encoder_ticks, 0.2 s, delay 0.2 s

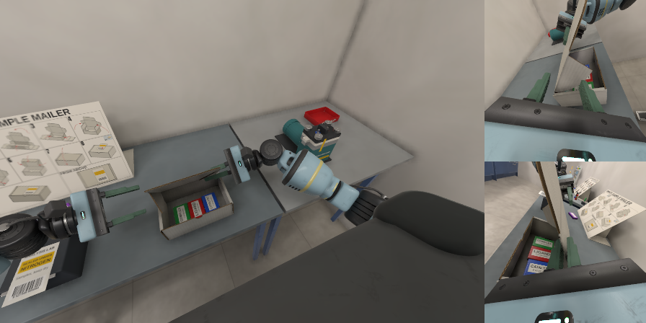R joints 57 33 -38 94 110 -54 76, 522 -58 921, 12 97 -21, 79 4 61, 9. L joints 76 58 -70 103 -40 34 -113, 507 140 928, 21 -93 -29, -85 -3 -53, 57. Torso joints 425. Base. Camera 178 -30 1333, 63 -27 -73, -39 -92 0
2697,2418,1620,3121,3299,1436,2910,9,2916,2708,1257,3219,1596,2440,759,57,425,0,0,2048

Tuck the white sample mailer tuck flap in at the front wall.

2635,2413,1651,3149,3288,1464,2766,0,3220,2787,1037,3404,1238,2356,1273,64,424,0,0,2048
